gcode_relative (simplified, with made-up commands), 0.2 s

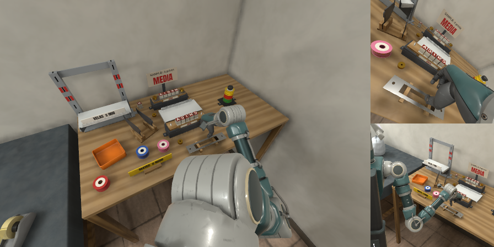R 131 -565 879, 2 1 -100, 70 -72 1, 19, tips 15 24 124, 15 71 126, 6 43 75, -10 40 66, -22 39 59. Base. Head -72 47. Camera 74 -80 1446, 22 -65 -73, -95 -32 0

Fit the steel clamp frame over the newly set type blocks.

G91 G1 X-10.3 Y10.2 Z-14.7 A-0.1 B-0.1 C-0.3 S18.4
M100 (index) 0.5 -1.0 0.1
